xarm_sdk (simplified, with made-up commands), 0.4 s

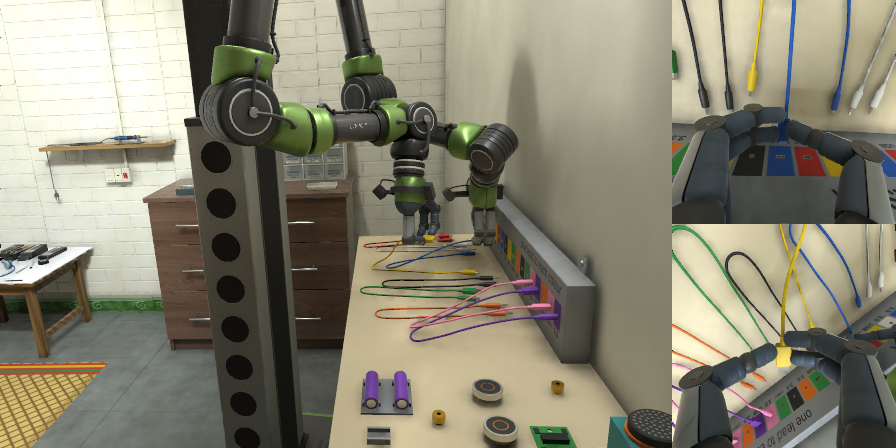R 281 -56 900, 22 29 -93, 32 88 35, 8, tips 0 -15 128, 12 8 130, -12 12 130. L 394 63 858, -3 5 -100, -12 99 5, 2, tips 0 10 125, 12 -7 130, -12 -11 130. Base. Camera 321 -1067 1225, -21 94 -27, 98 20 -5
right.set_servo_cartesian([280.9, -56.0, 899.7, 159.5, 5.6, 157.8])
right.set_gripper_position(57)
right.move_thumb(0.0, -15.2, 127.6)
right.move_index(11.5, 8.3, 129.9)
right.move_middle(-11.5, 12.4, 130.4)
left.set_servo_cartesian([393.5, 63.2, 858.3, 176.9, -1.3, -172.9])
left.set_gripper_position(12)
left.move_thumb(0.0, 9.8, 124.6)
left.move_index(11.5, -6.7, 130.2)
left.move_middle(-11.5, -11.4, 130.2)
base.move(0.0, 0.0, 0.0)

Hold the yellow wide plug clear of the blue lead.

right.set_gripper_position(0)
right.move_thumb(0.0, -10.5, 125.6)
right.move_index(11.5, 4.6, 128.0)
right.move_middle(-11.5, 7.1, 128.0)
left.set_servo_cartesian([405.8, 64.1, 857.5, 176.9, -1.2, -172.9])
left.set_gripper_position(0)
left.move_thumb(0.0, -6.4, 113.1)
left.move_index(11.5, 8.6, 118.8)
left.move_middle(-11.5, 6.3, 119.0)
base.move(0.1, 0.0, 0.0)
